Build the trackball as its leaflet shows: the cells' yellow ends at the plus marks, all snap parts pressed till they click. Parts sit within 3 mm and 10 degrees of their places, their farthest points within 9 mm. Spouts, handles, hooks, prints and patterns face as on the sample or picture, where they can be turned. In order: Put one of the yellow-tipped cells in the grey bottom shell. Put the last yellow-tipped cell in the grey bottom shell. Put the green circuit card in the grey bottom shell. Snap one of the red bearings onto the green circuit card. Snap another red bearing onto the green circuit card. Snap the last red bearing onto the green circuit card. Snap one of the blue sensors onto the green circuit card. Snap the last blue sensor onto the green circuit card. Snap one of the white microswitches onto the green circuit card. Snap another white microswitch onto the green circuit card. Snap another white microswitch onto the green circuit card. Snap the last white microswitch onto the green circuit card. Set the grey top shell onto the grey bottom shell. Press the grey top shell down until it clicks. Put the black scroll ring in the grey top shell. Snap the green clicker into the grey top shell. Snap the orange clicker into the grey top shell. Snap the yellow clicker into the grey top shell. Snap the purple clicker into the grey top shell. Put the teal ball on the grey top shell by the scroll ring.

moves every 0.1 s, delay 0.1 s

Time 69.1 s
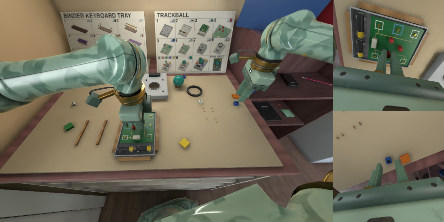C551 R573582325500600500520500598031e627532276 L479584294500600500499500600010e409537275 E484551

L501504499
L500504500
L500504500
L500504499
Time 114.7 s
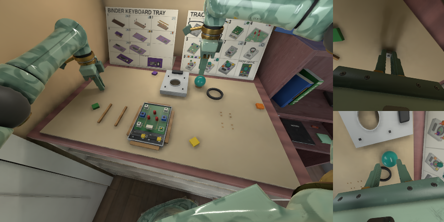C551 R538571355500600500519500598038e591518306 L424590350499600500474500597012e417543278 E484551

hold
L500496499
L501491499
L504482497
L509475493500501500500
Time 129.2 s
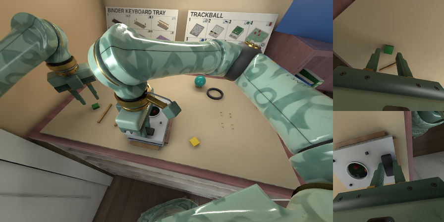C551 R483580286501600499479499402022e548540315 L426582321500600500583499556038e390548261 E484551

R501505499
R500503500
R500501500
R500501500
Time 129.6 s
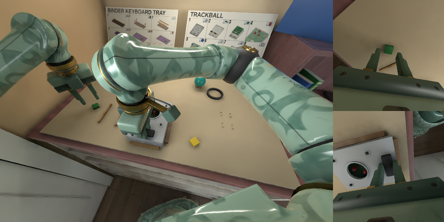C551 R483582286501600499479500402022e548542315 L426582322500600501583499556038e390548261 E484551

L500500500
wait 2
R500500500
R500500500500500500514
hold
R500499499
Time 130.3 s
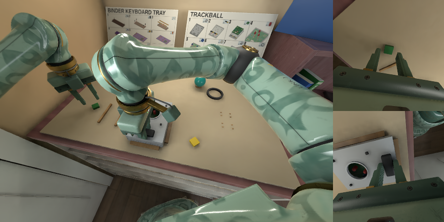C551 R483582286501600500479500402036e548542315 L426582322500600500583499556038e390548261 E484551

hold
hold
R501498499
R501495500
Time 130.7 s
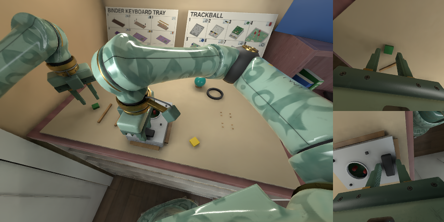C551 R483582286501600499479500402036e548541315 L426582322500600500583499556038e390548261 E484551

R500492500
R500491502500500500464
R502494509
R504497518
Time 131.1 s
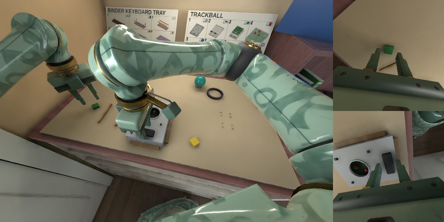C551 R484579287501600499479500402006e549539315 L426582322500600500583499556038e390548261 E484551

R505499526
R505500528
R505503521
R503505512
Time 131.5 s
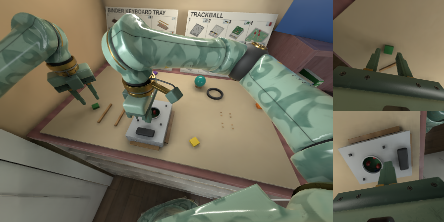C551 R486579298501600499479499402000e554541315 L426582322500600500583499556038e390548261 E484551

R501506505
R500506501
R500506499e499509499
R500505499
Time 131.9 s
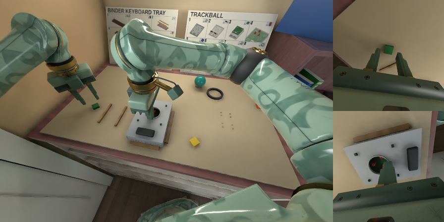C551 R486582300501600499479499402000e554544315 L426582322500600500583499556038e390548261 E484551

R500508499
R500510499
R500511499
R500511499
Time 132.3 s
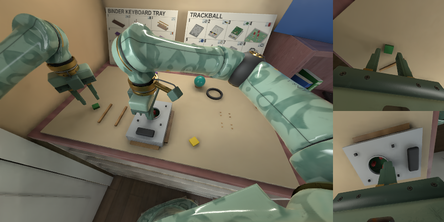C551 R486582301500600500479500402000e554545316 L426582322500600501583499556038e390549262 E484551

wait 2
R500505499
R500499499
R500496499
R501492499500501500500
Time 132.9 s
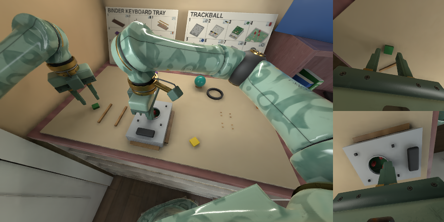C551 R486581300501600499479499402000e554544315 L426582322500600500583499556038e390548261 E484551

R504487501500504500500
R510484505500508500540
R523487512500516500540
R535492519500525500540
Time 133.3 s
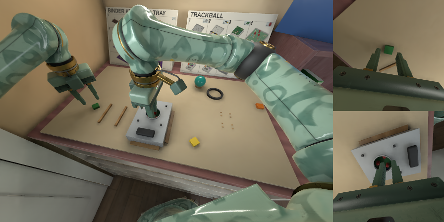C551 R491576303501600499465500406040e560538316 L426582322500600500583499556038e390549261 E484551

R543496524500532500540
R546499526500535500531
R546500527500535500500e548497489
R547500527500535500500e545498486
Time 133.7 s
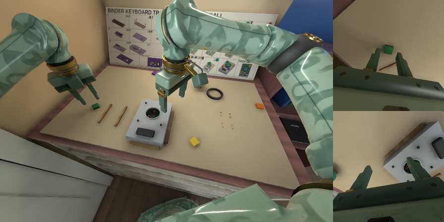C551 R511575315500600499424499435086e582535312 L426582322500600501583499556038e390548261 E484551

R547499526500535499500e542497484
R547499526501535499500
R546500527501535499500
R546499527500535500500
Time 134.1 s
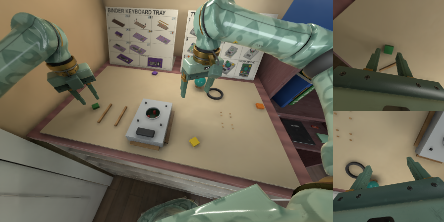C551 R534575328500600499400500491086e599533304 L426582322500600500583499556038e390548261 E484551

R546499526500535500500
R545500525500534499500
R539500522500529499500
R530499517500523499500
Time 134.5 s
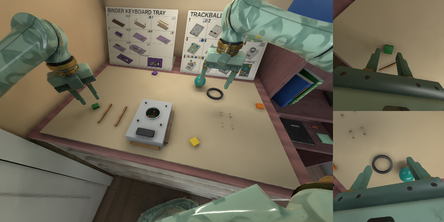C551 R553575338500600499408500539086e609533297 L426582322500600500583499556038e390548261 E484551

R518499510500513499500
R507499504501505500500
hold
hold
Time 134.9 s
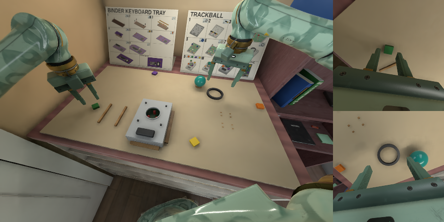C551 R556575340500600499411500546086e611533296 L426582322500600500583499556038e390548261 E484551

hold
hold
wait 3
R499501500
R499504500
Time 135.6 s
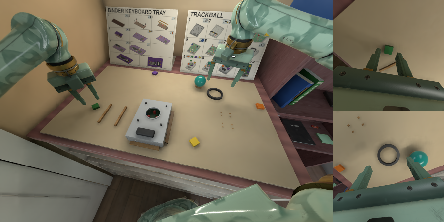C551 R556575340500600500411500546086e611533296 L426582322500600500583499556038e390548261 E484551

R500510499499500500500
R501516499
R501521500
R500524500
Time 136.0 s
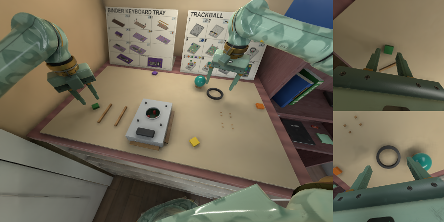C551 R556582340500600498411501546086e611536296 L426582322500600500583499556038e390548261 E484551

R500523499
R500519499
R500512500
R500505500
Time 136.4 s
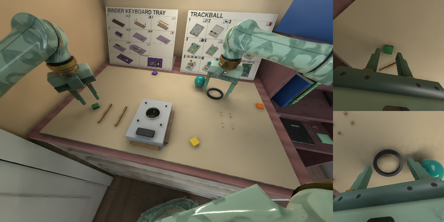C551 R556591340500600498411501546086e611540296 L426582322500600500583499556038e390548261 E484551

R500502499
R500500499
hold
R500499500500500500460
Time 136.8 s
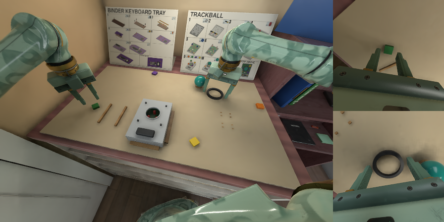C551 R556591340500600499411501546086e612540295 L426582322500600500583499556038e390548261 E484551

R500499500500500500460
R500499499500500500460
R500499499500500500490
R500499499500500500490
R500500500500500500490
hold
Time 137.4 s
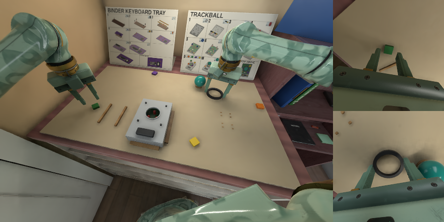C551 R556591340500600498411501546070e611540296 L426582322500600500583499556038e390548261 E484551

R500499499
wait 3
R500496500
R499492499
R494482496501503500500
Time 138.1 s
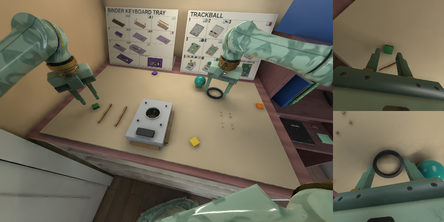C551 R555589340500600498412501547070e611540296 L426582322500600500583500556038e390548261 E484551

R488473493501507500500
R474471486500514500500
R462474480499521500500
R455483477499525500500
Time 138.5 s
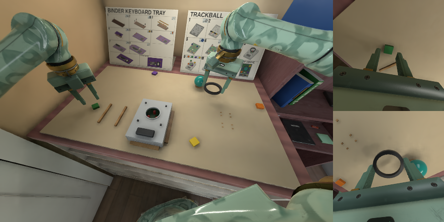C551 R545578335500600499423501563070e606532299 L426582322500600500583500556038e390548261 E484551

R453492475500526500500
R452497475500526500500
R452499475500527500500
R452500475500527501500
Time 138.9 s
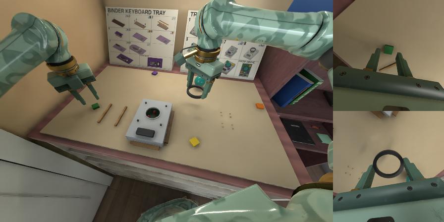C551 R521576323501600500459501591070e593525306 L426582322500600500583500556038e390548261 E484551

R452500475500527501500
R451499475499527501500
R451500476499527501500
R453502476500526501500
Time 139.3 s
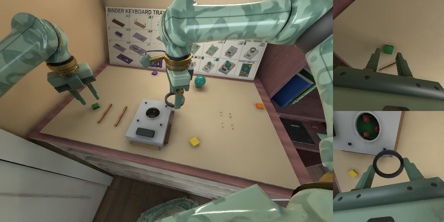C551 R499576312501600499498501600070e574517311 L426582322500600500583500556038e390548261 E484551

R458503478500523501500
R469505484500517501500
R481506491500511501500
R491505496
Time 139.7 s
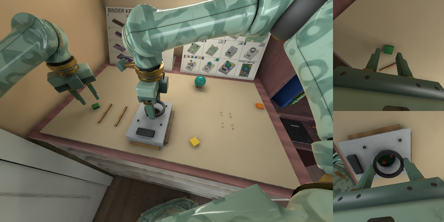C551 R488579306501600499521501598070e559513311 L426582322500600500583500556038e390548261 E484551

hold
R500500499500500500500
R500499499
hold
hold
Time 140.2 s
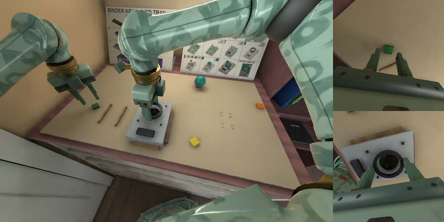C551 R487579306501600499521501598070e558513311 L426582322500600500583499556038e390548261 E484551

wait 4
R501499500
hold
hold
hold
R500500499
R500502499500500501500
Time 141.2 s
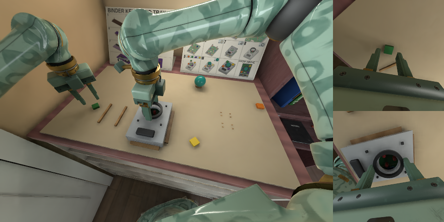C551 R487579307501600499521501598070e559513311 L426582322500600500583499556038e390548261 E484551

R501503499
R501504499500500501500
R500504499
R500503499
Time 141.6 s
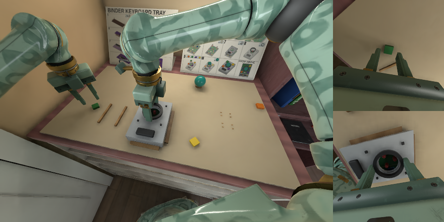C551 R487581306499600499521501598070e559515312 L426582322500600500583499556038e390548261 E484551

R500503499
R500504499
hold
R501503499
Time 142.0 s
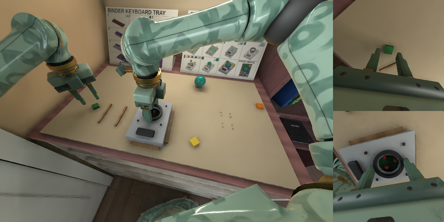C551 R487582306500600499521501598070e559515312 L426582322500600500583499556038e390548262 E484551

hold
hold
R501500499
R501498499
R501496499
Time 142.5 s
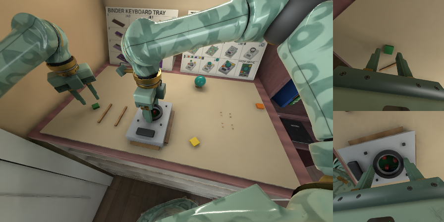C551 R487582306499600499521501598070e559515312 L426582322500600500583499556038e390548261 E484551

R500495499
hold
hold
R500499500
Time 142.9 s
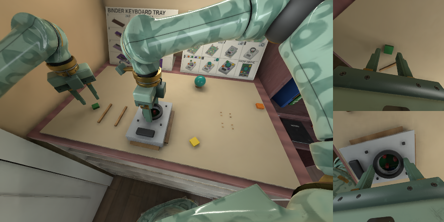C551 R487580306499600499521501598070e559514311 L426582322500600500583499556038e390548261 E484551

hold
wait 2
R501500500501500502500
R500500500502500504500
R500500499502501504500
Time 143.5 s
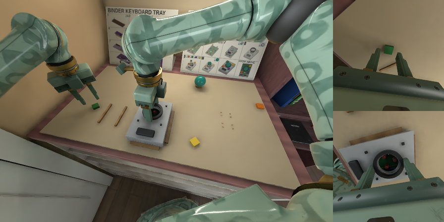C551 R487581306496600500521500598070e561515312 L426582322500600500583499556038e390548261 E484551

R500501499501501503500
hold
R500502500500500501500
R500503500
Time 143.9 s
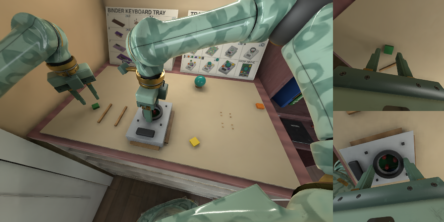C551 R487581306493600501522500598070e562516312 L426582322500600500583499556038e390548261 E484551

R501503499
R501504499
hold
hold
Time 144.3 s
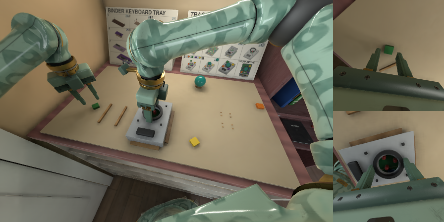C551 R487582307493600502522500598070e562516312 L426582322500600500583499556038e390548262 E484551

R501501499
R501499499
R500497500
R500495499
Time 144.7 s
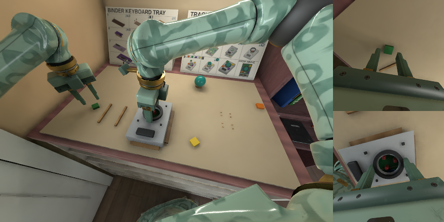C551 R487581306493600501522500598070e563516312 L426582322500600500583499556038e390548261 E484551

R500496499
hold
hold
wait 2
R500500499501500501500
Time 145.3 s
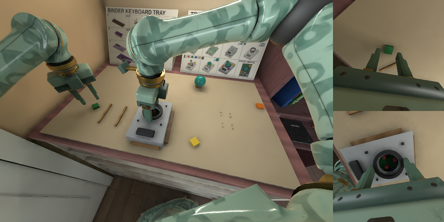C551 R487581306493600502522500598070e563515312 L426582322500600500583499556038e390548261 E484551

R500500499502500502500
R501500499502500503500
R501500499501499503500
R500501500
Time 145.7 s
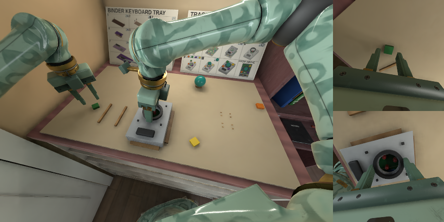C551 R488581306489599504521499598070e565516312 L426582322500600500583499556038e390548261 E484551

R500502500
R500503499
R500503499
hold
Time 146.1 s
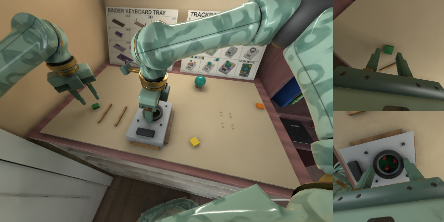C551 R487582306489599504521499598070e565517312 L426582322500600500583499556038e390548261 E484551

R500501500
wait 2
L500501500
L501503501
L501508501
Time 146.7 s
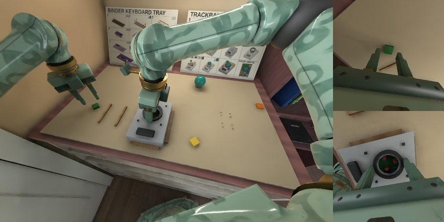C551 R487582306489599504521499598070e564517312 L426583322500600500583499556038e390549262 E484551

L501513501500500501500
L500515501
L500514500
L500509499
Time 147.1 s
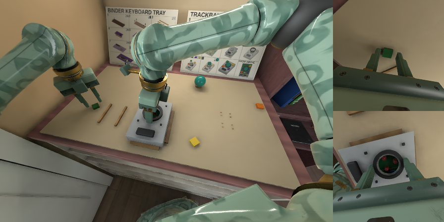C551 R487582306489599504521499598070e564517312 L426589322500600500583500556038e391553261 E484551

L500505499
hold
hold
R501500499500500500510 L500499500501500500462
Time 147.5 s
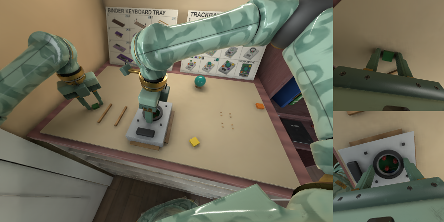C551 R487582306489599504521499598070e564517312 L426590322500600500583500556038e391554261 E484551

R501500499500500500508
hold
hold
hold
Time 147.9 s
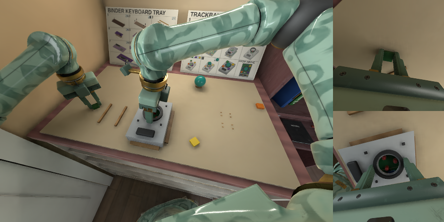C551 R487582306489599504521499598070e565517312 L426590322500600501583500556024e391555261 E484551

hold
hold
hold
R500498500 L501496500
R500495500 L502492499
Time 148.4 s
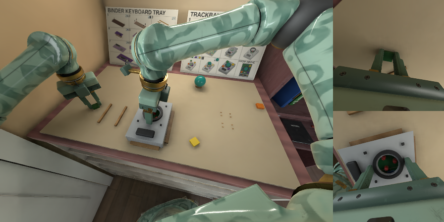C551 R488582306489599504521499598078e565517312 L426589322500600501583500556024e391554261 E484551

R500489499 L507482499500497500500
R501486499500501500461 L514473498500494500500
R507488500500503500500 L529470497500488500500
R516492501500506500500 L543473496499483500500
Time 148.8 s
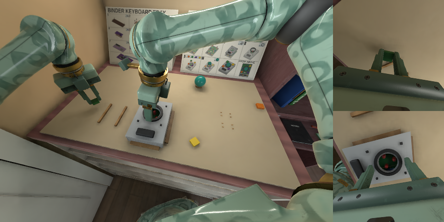C551 R489577307489599504523499597045e566514311 L433580322499600501576499564024e393545264 E484551

R531496504500512499500 L551482496499480500500
R544499506500518499500 L554492496500478499500
R551500507499521499500 L554497496500478499500
R553500507499522498500 L554499496500479500500e531490517
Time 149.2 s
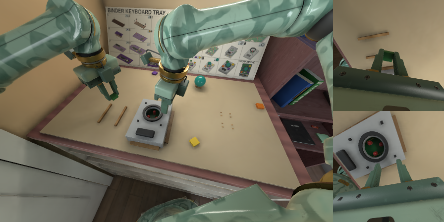C551 R509577309492599506550499587039e582512307 L459575320499600501549500587024e403535272 E484551

R554499507499522498500 L553501496500479500500e533493516
R555499506499523498500 L548503496500480499500
R555500506498523498500 L536504497501485499500
R554500507498522498500 L523506498501491500500
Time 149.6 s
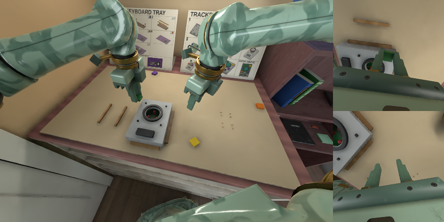C551 R533577312496600506576500565039e603514297 L478577318499600501525499597024e416532278 E484551

R554499507499522498500 L511505499500495500500
R555499507499523499500 L503502499
R555500506498523499500 L500500499
R554500507498522498500
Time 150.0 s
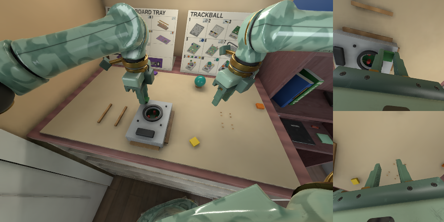C551 R554577315498600504592500539039e621522282 L479578318500600501522499598024e419532278 E484551

R554499507498522498500
R555499507498523499500
R555500507498523499500
R554501507498522499500
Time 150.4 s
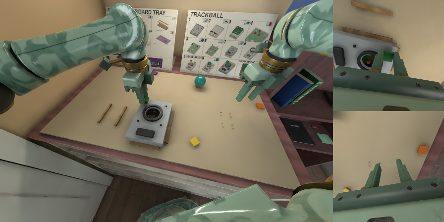C551 R577577318499600501600501506039e630534269 L479578318500600501522499598024e419532278 E484551

R550502506499521499500
R544504505499518499500
R530509504499512499500
R516513503499506499500
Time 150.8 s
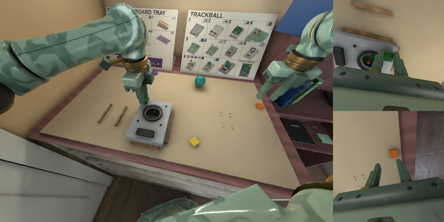C551 R596580320500600499598500480039e633542261 L479578318500600501522499598024e419532278 E484551

R506511501500503499500
R502506500
R500502499
hold
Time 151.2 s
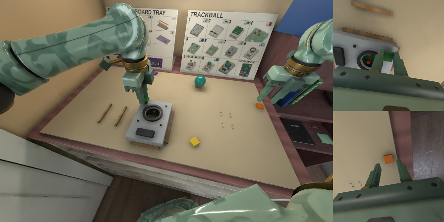C551 R597583320500600499598500478039e634543260 L479578318500600501522499598024e419532278 E484551

R500500500
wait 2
L500500499
L500501499
L500503499
